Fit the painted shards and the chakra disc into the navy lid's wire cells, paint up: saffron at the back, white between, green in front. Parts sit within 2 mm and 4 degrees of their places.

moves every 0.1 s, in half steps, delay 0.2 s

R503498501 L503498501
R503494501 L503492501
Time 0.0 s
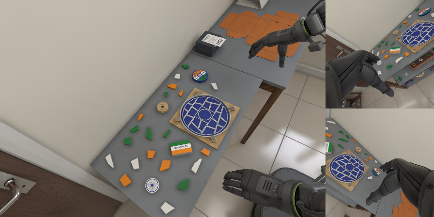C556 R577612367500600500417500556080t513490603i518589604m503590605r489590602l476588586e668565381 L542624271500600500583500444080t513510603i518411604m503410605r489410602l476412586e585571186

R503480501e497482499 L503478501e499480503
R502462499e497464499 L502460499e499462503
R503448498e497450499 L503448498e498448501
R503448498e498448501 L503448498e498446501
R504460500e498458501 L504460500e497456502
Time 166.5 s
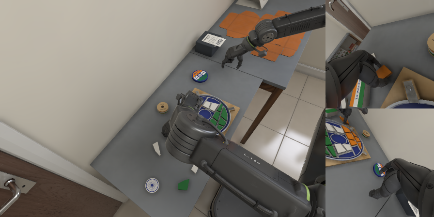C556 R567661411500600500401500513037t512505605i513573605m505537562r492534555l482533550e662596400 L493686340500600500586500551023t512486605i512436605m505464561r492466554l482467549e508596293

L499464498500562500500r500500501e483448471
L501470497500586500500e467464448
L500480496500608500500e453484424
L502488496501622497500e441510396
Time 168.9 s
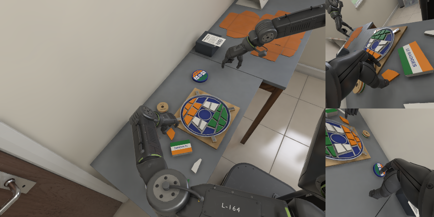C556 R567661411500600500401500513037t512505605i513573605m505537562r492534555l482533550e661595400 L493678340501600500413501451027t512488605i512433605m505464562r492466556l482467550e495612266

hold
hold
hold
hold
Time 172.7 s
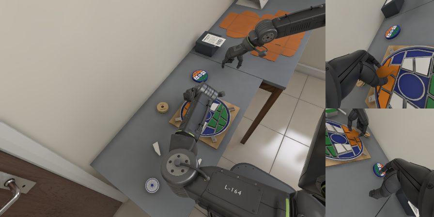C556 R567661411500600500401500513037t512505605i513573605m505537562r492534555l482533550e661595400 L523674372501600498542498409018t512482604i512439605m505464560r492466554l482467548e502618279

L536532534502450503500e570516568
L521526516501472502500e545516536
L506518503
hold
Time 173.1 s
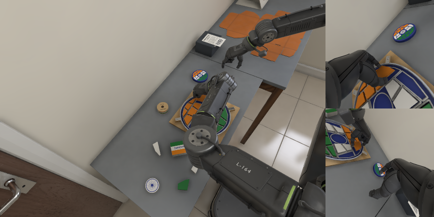C556 R568661412500600500401500513037t512505605i513573605m505537562r492534555l482533550e661595400 L531678382500600500576500434018t512482604i512439605m505464560r492466554l482467548e517622296

L501502497501500502500
hold
hold
hold
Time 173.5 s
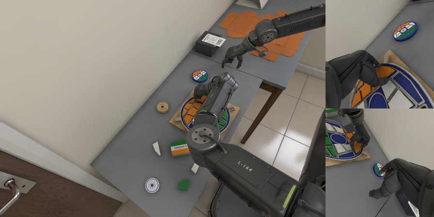C556 R567661411500600500401500513037t512505605i513573605m505537562r492534555l482533550e661595400 L531680382500600500577500437018t512482604i512439605m505464560r492466554l482467548e519623298

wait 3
L500502500
L498504501500498500500
L498506501
Lt500498500i501502500
L499502498t500499500i500501500
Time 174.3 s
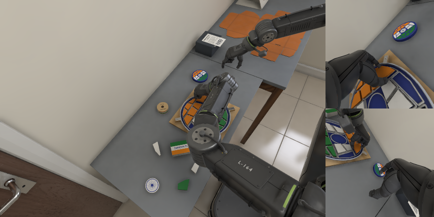C556 R567661411500600500401500513037t512505605i513573605m505537562r492534555l482533550e661595400 L532681383500600500577500437018t512482604i512439605m505464560r492466554l482467548e520623298

Lt500501500i500499500
Lt500501500i500499500
Lt500502500i500498500
Lt500502500
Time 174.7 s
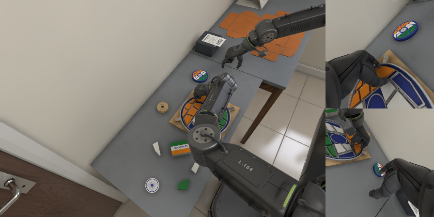C556 R567661411500600500401500513037t512505605i513573605m505537562r492534555l482533550e661595400 L531681383500600500578500437020t512483604i512438605m505464560r492466554l482467548e520623298

Lt500502500m500500501
Li500499500r500500501l500500501
R499498494t500502500i500498500 L501496497m500500502
R486500485500498500500t500507500i500492500 L501488497i500499500r500500501
R470504469497496499500t500511500i500489500 L500476496500502500500t500503500i500497500r500500501
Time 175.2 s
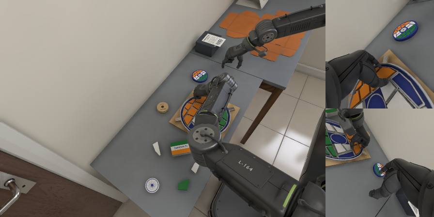C556 R567661411500600500401500513037t512505605i513573605m505537562r492534555l482533550e661595400 L531681383500600500578500437023t512485604i512436605m505464561r492466554l482467549e520623298

R445510446494494501500t500510500i500490500 L496464481500512500500t500505500i500495500l501500501
R423514425491490501500t500503500 L489458462500528500500e445462463
R405516405489488502500t500503500 L480460431500552500500e414446430
R392518392489486502500t500501499i500497499 L471466403499572498500e396444392
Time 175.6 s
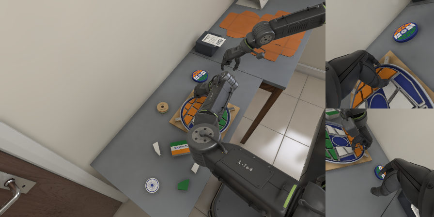C556 R563661408500600498401500511022t512515605i513562606m505537562r492534555l482533550e657594402 L531678382500600500577500436026t512488604i512433605m505464562r492466555l482467550e519622298

R386518386488486503500t500502499m500500499r500500499 L465476377499590498500e395458358
R382520384487484501500t500501500i500499500m500500501r499500500 L461484363497602499500
R382520384487484501500t500501500i500502500 L460492354497608499500
R383520385487486501500r500500501 L459496352496610498500
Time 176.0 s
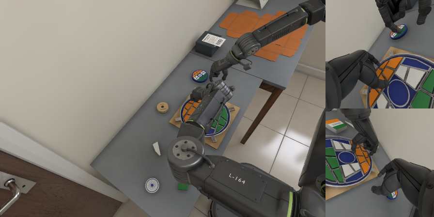C556 R547665392500600492400501504018t513517604i513558605m505537562r492534555l482533550e637591406 L527673369499600500550501413030t512490604i512431605m505464562r492466555l483467550e503614282

R387520388488486503500t500501500 L461498356498608497500
R390520393488486503500 L460496361500604496500
R391518395489486502500 L460496366501602497500
R390518393488486500500 L458496367501602497500
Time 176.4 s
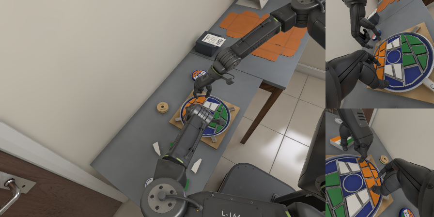C556 R525669370502599484400501494017t513518604i513560605m505537563r492534556l482533550e608595404 L520672342499600499482498402030t512490604i512431605m505464562r492466555l483467550e491603251

R388514392488486500500e374530435 L462496365501606497500
R386508389487486501500e379532425 L462496360500610496500
R383504388487486501500 L462500357500612496500
R383502388488486500500 L461504356498612497500e507496456
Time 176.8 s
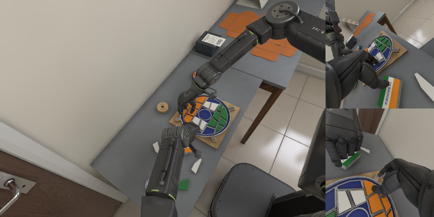C556 R509672355504598478401501486017t513518604i513560605m505537563r492534556l482533550e592599397 L513672323498600499437498423030t512490604i512431605m505464562r492466555l483467550e492603237

R389508394488488500500 L464510364498606497500e504490472
R395514402488488500500 L465514374496600498500e500474488
R415522420491490501500 L471520396496582498500e498476501
R437528440494492501500 L478526420497562499500e496474509
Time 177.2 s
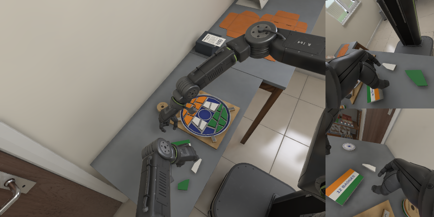C556 R489673336508596472402502478017t513518604i513560605m505537563r492534556l482533550e574607382 L507673299499600501403499475030t512490604i512431605m505464562r492466555l483467550e493603227

R464528463497496502500 L487526450497540499500e496484514
R483524482e491538457 L495522475e496488516
R497514495 L499514491e496492516
Le497494511
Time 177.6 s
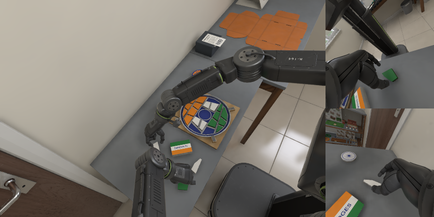C556 R477677324510594468404501473017t513518604i513560605m505537563r492534556l482533550e564616365 L502677284500600501401500514030t512490604i512431605m505464562r492466555l483467550e493599226

hold
hold
R503498501
hold
